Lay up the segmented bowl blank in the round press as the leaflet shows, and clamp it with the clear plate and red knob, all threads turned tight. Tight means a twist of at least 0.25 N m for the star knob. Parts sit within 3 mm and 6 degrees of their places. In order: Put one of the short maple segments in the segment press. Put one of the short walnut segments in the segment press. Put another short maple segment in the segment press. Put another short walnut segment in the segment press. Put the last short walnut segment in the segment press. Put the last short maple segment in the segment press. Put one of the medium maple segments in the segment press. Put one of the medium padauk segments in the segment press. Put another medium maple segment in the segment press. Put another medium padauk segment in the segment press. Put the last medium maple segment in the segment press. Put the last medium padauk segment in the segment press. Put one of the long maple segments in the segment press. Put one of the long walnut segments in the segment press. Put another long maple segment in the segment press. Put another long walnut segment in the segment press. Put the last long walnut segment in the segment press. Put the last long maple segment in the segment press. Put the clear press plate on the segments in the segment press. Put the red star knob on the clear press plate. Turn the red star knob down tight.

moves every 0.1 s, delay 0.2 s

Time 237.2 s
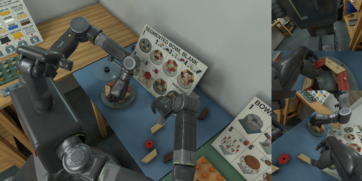C552 R525702369500600500438500578021t515522624i515573625m506544574r490540566l479539559e529671279 L470720408476596514541497591020t515477624i515429625m506456572r490459562l478460556e433656464

L498496500r500500502l500500502
L498491501r500500502l500500502
L498483500
L498476498r500501501
L497468495e496483497
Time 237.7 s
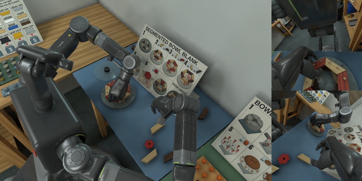C552 R525702369500600500438500578021t515522624i515573625m506544574r490540566l479539559e529671279 L470719408476596514541497591021t515478624i515427625m506457574r490459565l478460559e432656464

L495461492
L494458495500498499500
L493461505499496499500e485483502
L494471521498494497500
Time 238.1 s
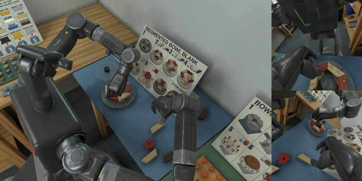C552 R525702369500600500438500578021t515522624i515573625m506544574r490540566l479539559e529671279 L470706407477596513540497591021t515478624i515427625m506456574r490460566l478461559e431649463

L495486536498492496500
L496495544498490495500e468505519
L496499545498489496500
L497499544499489495500
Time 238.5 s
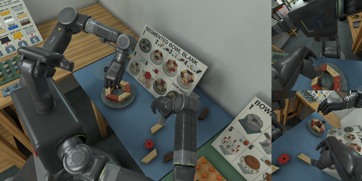C552 R526702369500600500438500578021t515522624i515573625m506544574r490540566l479539559e529672279 L468694414480597510533497594021t515478624i515427625m506456574r490460566l478461559e421645467

L498500544499490495500e473507512
L498499546499490495500
L497499546500490495500
L496500546500490495500
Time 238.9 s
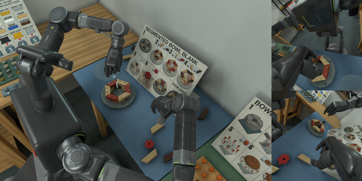C552 R525702369500600500438500578021t515522624i515573625m506544574r490540566l479539559e529671279 L467694432486599505517498598021t515478624i515427625m506456574r490460566l478461559e408649474

L497499546500490495500e479507506
L498500546500489495500
L499500545500490495500
L501503545500490495500e491506502
